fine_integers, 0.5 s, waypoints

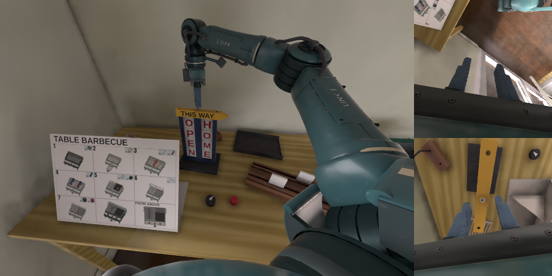R 564 -261 1088, 0 -1 -100, -93 36 0, 40. L 310 288 1213, 1 0 -100, -98 18 -1, 40. Base. Head -29 37. Camera 105 -43 1291, 70 -39 -60, -49 -87 0
56405,-26108,108781,17781,-25853,55,4044,30989,28780,121273,-20110,24038,-51,4041,0,0,0,-5134,6381

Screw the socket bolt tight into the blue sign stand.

52307,-23354,112121,17782,-25853,67,4044,30979,28787,121274,-20110,24038,-53,4040,2,4,2,-5116,6374
